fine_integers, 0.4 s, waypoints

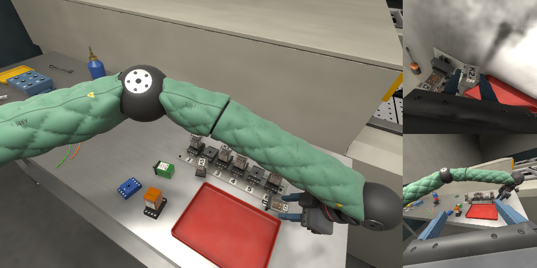R 591 -186 265, 38 92 -9, 92 -39 -2, 110. L 934 112 33, -34 49 -80, -58 -78 -23, 40. Camera 630 -95 564, 20 70 -68, 97 -25 2
59115,-18646,26519,-15747,-10312,-14284,11000,93443,11188,3344,-25538,7366,6815,4045

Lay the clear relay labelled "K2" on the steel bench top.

59108,-18643,26525,-15747,-10323,-14291,11000,93308,11350,2932,-25552,7380,6801,45
